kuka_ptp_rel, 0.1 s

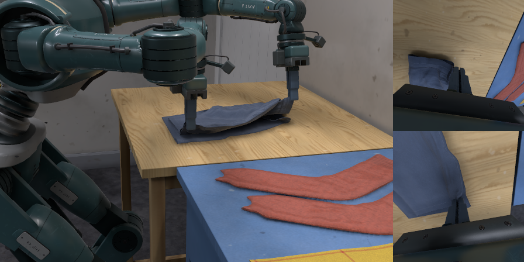R joints 94 33 -92 121 -88 88 -107, 354 -82 840, 1 0 -100, 25 -97 0, 3. L joints 98 11 -99 52 -71 77 50, 611 42 876, 7 -24 -97, 17 -95 25, 2. Torso joints 263. Base. Camera 357 -1168 1212, 1 94 -34, 100 0 2

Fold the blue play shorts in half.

R: PTP_REL {A1 0.81, A2 -1.21, A3 0.86, A4 0.03, A5 1.24, A6 0.64, A7 1.29}
R: GRIP(2.6)
L: PTP_REL {A1 0.57, A2 0.57, A3 -0.17, A4 0.61, A5 -0.05, A6 0.80, A7 0.24}
L: GRIP(0.0)
